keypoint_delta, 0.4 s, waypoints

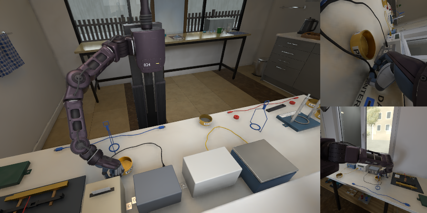R -206 582 305, 14 85 -50, 96 1 28, 2, tips 15 28 91, 16 48 92, 5 38 54, -8 36 48, -18 35 44. Base. Camera 616, -2 58 81, 100 4 0

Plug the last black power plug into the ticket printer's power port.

R501500497505500502496500499t501505498i501494497m500500499r500500499l500500499 B500500500
